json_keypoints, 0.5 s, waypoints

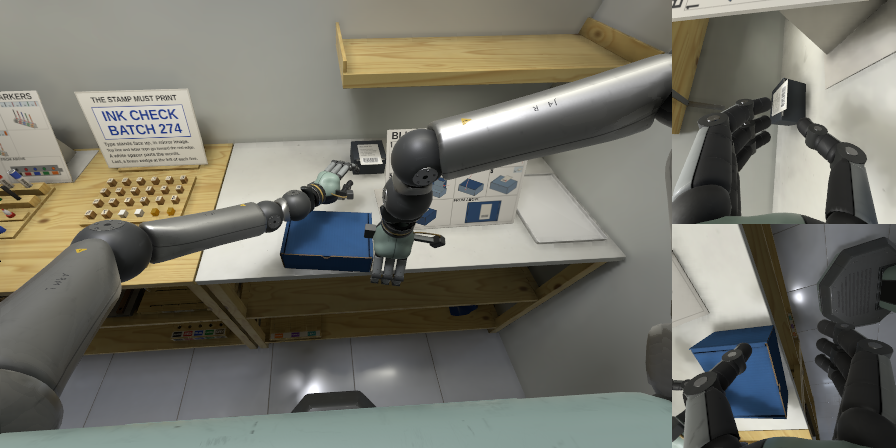R 442 -136 139, 9 -1 -100, -98 18 -9, 76, tips 0 -48 145, 23 46 146, 0 46 147, -23 45 146. L 748 -78 124, 72 -64 -26, -34 0 -94, 30, tips 0 25 145, 23 -23 146, 0 -23 147, -23 -23 147. Base. Head -3 52. Camera 129 -4 677, 62 -3 -79, -5 -100 0
{"right": {"points": [431.2, -134.1, 258.6, 488.9, -144.5, 143.4, 395.1, -126.9, 134.7], "thumb": [0.0, -47.7, 145.0], "index": [23.0, 45.7, 146.5], "middle": [0.0, 45.8, 146.8], "ring": [-23.0, 45.3, 146.4]}, "left": {"points": [661.7, -0.7, 155.7, 739.6, -77.9, 101.1, 756.4, -78.0, 147.8], "thumb": [0.0, 24.6, 144.8], "index": [23.0, -22.8, 146.2], "middle": [0.0, -22.7, 146.6], "ring": [-23.0, -22.8, 146.7]}, "base": [0.0, 0.0, 0.000], "head": [-0.054, 0.900]}

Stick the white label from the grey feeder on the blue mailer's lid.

{"right": {"points": [435.7, -135.9, 256.4, 492.7, -146.2, 141.0, 399.3, -128.7, 132.7], "thumb": [0.0, -47.3, 145.0], "index": [23.0, 46.1, 146.5], "middle": [0.0, 45.9, 146.8], "ring": [-23.0, 45.5, 146.4]}, "left": {"points": [666.3, -2.5, 152.6, 743.9, -79.6, 97.3, 761.0, -79.8, 144.3], "thumb": [0.0, 25.0, 144.6], "index": [23.0, -23.2, 146.3], "middle": [0.0, -22.5, 146.0], "ring": [-23.0, -22.5, 146.0]}, "base": [59.9, -26.3, 0.008], "head": [-0.056, 0.901]}
